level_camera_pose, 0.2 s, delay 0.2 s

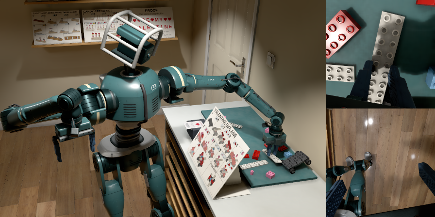R -296 720 1039, 0 100 0, -85 0 -52, 110. L 598 1088 1587, 1 100 -2, 98 0 21, 25. Base. Camera 1136, 1 46 89, 100 -1 0
R426680510500600500415500448110 L650772647501600498598500521025 B500500500

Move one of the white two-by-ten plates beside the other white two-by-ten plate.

L649775647500600499598500521014
